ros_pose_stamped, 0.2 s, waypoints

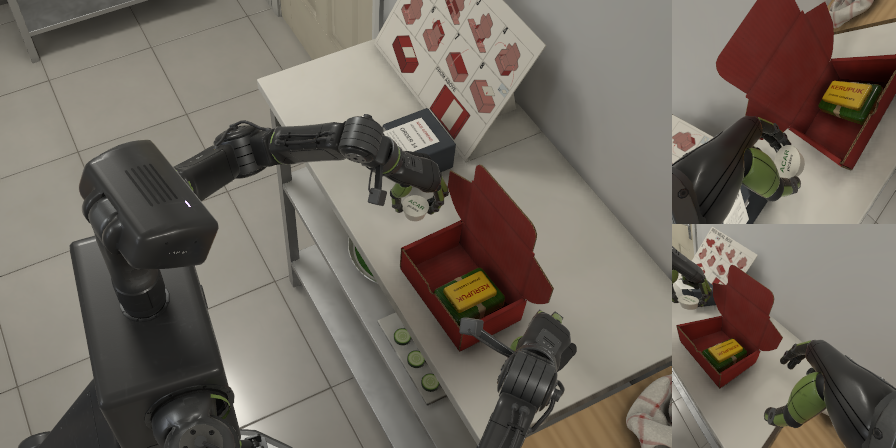R 554 -156 1043, 0 30 -96, 85 50 16, 70, tips 15 5 124, 24 89 126, 6 89 125, -10 41 66, -21 39 60. L 530 213 971, 3 9 -100, -97 26 -1, 41, tips 15 -14 125, 24 -71 125, 6 -71 125, -10 -43 56, -22 -41 51. Base. Camera 89 -696 2244, 18 58 -80, 95 -32 -2
right_pose: {position: {x: 0.5541, y: -0.1563, z: 1.0430}, orientation: {x: -0.484, y: -0.862, z: -0.131, w: 0.073}}
right_gripper: {position: 0.0697}
right_thumb: {thumb_x: 0.0152, thumb_y: 0.0046, thumb_z: 0.1244}
right_index: {index_x: 0.0238, index_y: 0.0894, index_z: 0.1255}
right_middle: {middle_x: 0.0061, middle_y: 0.0893, middle_z: 0.1250}
right_ring: {ring_x: -0.0096, ring_y: 0.0406, ring_z: 0.0665}
right_little: {little_x: -0.0210, little_y: 0.0387, little_z: 0.0599}
left_pose: {position: {x: 0.5297, y: 0.2131, z: 0.9707}, orientation: {x: -0.607, y: 0.793, z: 0.025, w: 0.040}}
left_gripper: {position: 0.0414}
left_thumb: {thumb_x: 0.0150, thumb_y: -0.0144, thumb_z: 0.1245}
left_index: {index_x: 0.0240, index_y: -0.0711, index_z: 0.1252}
left_middle: {middle_x: 0.0060, middle_y: -0.0706, middle_z: 0.1252}
left_ring: {ring_x: -0.0100, ring_y: -0.0429, ring_z: 0.0557}
left_little: {little_x: -0.0217, little_y: -0.0414, little_z: 0.0506}
base: {forward: 0.0000, left: 0.0000, turn_left: 0.000}

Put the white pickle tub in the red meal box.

right_pose: {position: {x: 0.5542, y: -0.1564, z: 1.0430}, orientation: {x: -0.484, y: -0.862, z: -0.132, w: 0.073}}
right_gripper: {position: 0.0693}
right_thumb: {thumb_x: 0.0153, thumb_y: 0.0045, thumb_z: 0.1245}
right_index: {index_x: 0.0238, index_y: 0.0897, index_z: 0.1255}
right_middle: {middle_x: 0.0061, middle_y: 0.0898, middle_z: 0.1249}
right_ring: {ring_x: -0.0097, ring_y: 0.0406, ring_z: 0.0665}
right_little: {little_x: -0.0207, little_y: 0.0386, little_z: 0.0599}
left_pose: {position: {x: 0.5409, y: 0.1652, z: 0.9667}, orientation: {x: -0.610, y: 0.791, z: 0.022, w: 0.036}}
left_gripper: {position: 0.0265}
left_thumb: {thumb_x: 0.0154, thumb_y: -0.0266, thumb_z: 0.1233}
left_index: {index_x: 0.0236, index_y: -0.0648, index_z: 0.1241}
left_middle: {middle_x: 0.0059, middle_y: -0.0647, middle_z: 0.1235}
left_ring: {ring_x: -0.0103, ring_y: -0.0423, ring_z: 0.0559}
left_little: {little_x: -0.0210, little_y: -0.0406, little_z: 0.0511}
base: {forward: -0.0001, left: 0.0001, turn_left: 0.000}
